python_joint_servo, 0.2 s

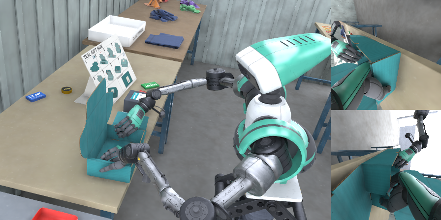R joints 74 55 -76 97 106 -31 -98, 601 -118 854, 71 18 -68, -23 97 1, 23, tips 15 28 124, 20 66 126, 5 64 124, -12 62 121, -28 65 109. L joints 66 49 -68 106 56 -48 -65, 594 118 840, 77 14 -62, 11 93 35, 5, tips 14 -34 124, 20 -56 124, 4 -52 122, -12 -53 122, -28 -54 110. Torso joints 204. Base. Camera 307 1053 1683, 8 -86 -50, -98 -17 12
right.servo_j([1.283, 0.960, -1.332, 1.691, 1.846, -0.544, -1.716])
right.gripper.move(0.023)
right.move_thumb(0.015, 0.028, 0.124)
right.move_index(0.020, 0.066, 0.126)
right.move_middle(0.005, 0.064, 0.124)
right.move_ring(-0.012, 0.062, 0.121)
right.move_little(-0.028, 0.065, 0.109)
left.servo_j([1.154, 0.861, -1.182, 1.846, 0.979, -0.831, -1.133])
left.gripper.move(0.005)
left.move_thumb(0.014, -0.034, 0.124)
left.move_index(0.020, -0.056, 0.124)
left.move_middle(0.004, -0.052, 0.122)
left.move_ring(-0.012, -0.053, 0.122)
left.move_little(-0.028, -0.054, 0.110)
torso.move(0.204)
base.move(0.000, 0.000, 0.000)

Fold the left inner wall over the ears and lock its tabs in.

right.servo_j([1.429, 0.953, -1.390, 1.683, 1.849, -0.703, -1.517])
right.gripper.move(0.046)
right.move_thumb(0.015, 0.016, 0.124)
right.move_index(0.021, 0.077, 0.125)
right.move_middle(0.005, 0.079, 0.125)
right.move_ring(-0.012, 0.075, 0.122)
right.move_little(-0.028, 0.079, 0.109)
left.servo_j([1.157, 0.852, -1.187, 1.828, 0.988, -0.837, -1.142])
left.gripper.move(0.000)
left.move_thumb(0.018, -0.065, 0.110)
left.move_index(0.020, -0.041, 0.118)
left.move_middle(0.005, -0.049, 0.122)
